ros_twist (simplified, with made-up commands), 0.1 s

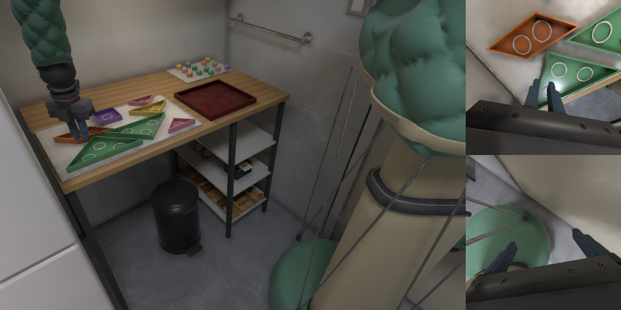R 22 -272 448, 40 -1 -92, -4 -100 -1, 110. L 119 937 917, 1 0 -100, -9 -100 0, 16. Base. Camera -589 512 1405, 79 -5 -62, -3 -100 4

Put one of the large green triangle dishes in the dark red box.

right_twist: {linear: {x: 0.000, y: 0.000, z: 0.000}, angular: {x: 0.00, y: 0.00, z: 0.00}}
right_gripper: {position: 0.110}
left_twist: {linear: {x: 0.020, y: 0.003, z: -0.002}, angular: {x: 0.00, y: 0.00, z: 0.00}}
left_gripper: {position: 0.016}
cmd_vel: {linear: {x: 0.000, y: 0.000}, angular: {z: 0.00}}
